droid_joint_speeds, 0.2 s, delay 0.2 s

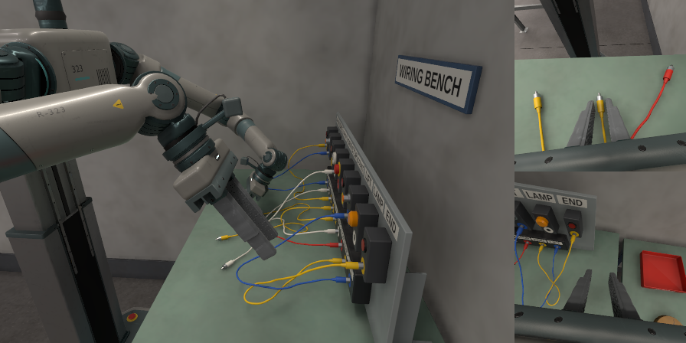R joints 72 71 -72 123 58 -72 54, 622 -391 320, 57 1 -82, 2 -100 0, 34. L joints 55 35 -85 86 93 -91 -122, 438 194 18, -58 -10 -81, -17 99 0, 22. Torso joints 859. Base. Camera 667 -794 607, -13 91 -38, 99 12 -3

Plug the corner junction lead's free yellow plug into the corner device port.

[0.00, 0.00, 0.00, 0.00, 0.00, 0.00, 0.00, 0.73, 0.05, 0.05, 0.03, 0.13, 0.05, -0.06, 0.09, 1.00, 0.000, 0.000, 0.000, 0.00]
